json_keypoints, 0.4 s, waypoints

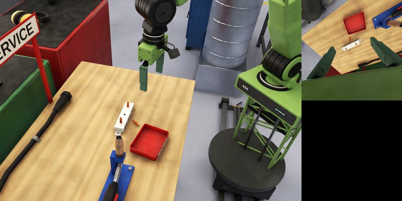R 765 -60 303, 0 0 -100, 87 49 0, 104. Camera 1187 523 841, -44 -61 -66, -83 56 4
{"arm": {"points": [765.4, -60.3, 423.2, 710.7, -90.5, 303.5, 819.1, -30.2, 303.0]}}

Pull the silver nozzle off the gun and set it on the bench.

{"arm": {"points": [848.2, -18.1, 386.7, 786.9, -21.2, 266.4, 910.7, -14.9, 267.0]}}
